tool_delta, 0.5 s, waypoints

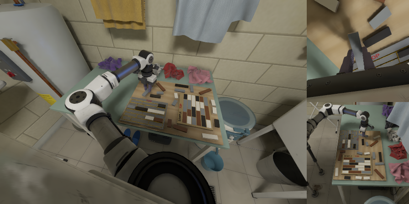R -38 477 531, 0 100 0, 86 0 -52, 22. Base. Camera 1324, 0 76 66, 100 0 0

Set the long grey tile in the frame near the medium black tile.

R465533495500500569478 B500500500
